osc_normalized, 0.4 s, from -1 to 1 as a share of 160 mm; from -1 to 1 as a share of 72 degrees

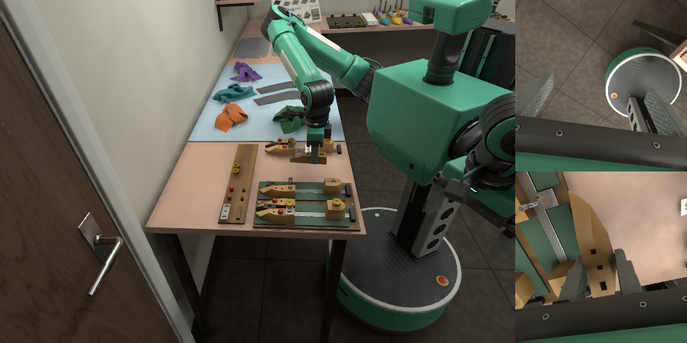R 409 -66 916, -1 1 -100, -54 -84 0, 32. L 399 399 1058, 0 0 -100, 0 -100 0, 110. Base. Camera 828 599 1492, -25 -74 -63, -93 37 -7

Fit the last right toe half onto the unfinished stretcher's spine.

[0.501, -0.008, -0.023, 0.004, -0.004, 0.017, 0.60, -0.002, 0.000, 0.001, 0.000, 0.000, 0.000, -1.00, 0.000, 0.000, 0.000]
